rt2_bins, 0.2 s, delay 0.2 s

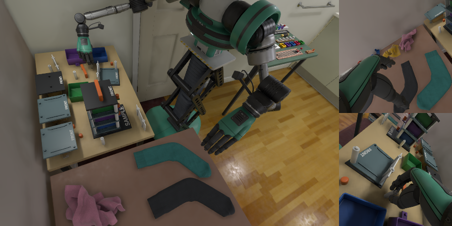R 503 -393 853, 1 3 -100, 35 94 3, 10, tips 15 33 125, 24 58 126, 6 59 126, -10 40 66, -22 39 60. L 381 431 1109, 0 0 -100, -100 0 0, 96, tips 15 12 123, 21 -106 124, 4 -106 126, -13 -107 122, -28 -104 102. Base. Camera 752 502 1599, -47 -38 -80, -78 60 18

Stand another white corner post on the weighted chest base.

0 128 128 128 128 128 128 255 129 133 127 128 127 127 128 127 127 128 128 127 128 128 127 128 128 128 128 128 128 0 128 128 128 128 128 128 128 128 128 128 128 128 128 128 128 128 128 128
